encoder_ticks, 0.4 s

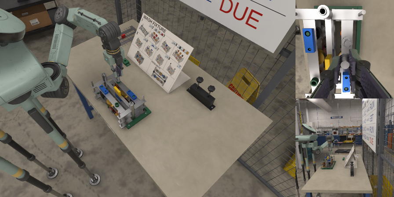R joints -47 115 57 123 -129 -101 3, 512 -135 203, 1 1 -100, 100 0 1, 14. Torso joints 610. Base. Camera 175 -773 958, 38 45 -81, 76 -65 0
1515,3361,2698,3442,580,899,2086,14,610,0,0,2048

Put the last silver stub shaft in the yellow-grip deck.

1733,3352,2693,3469,575,911,1844,7,610,0,0,2048
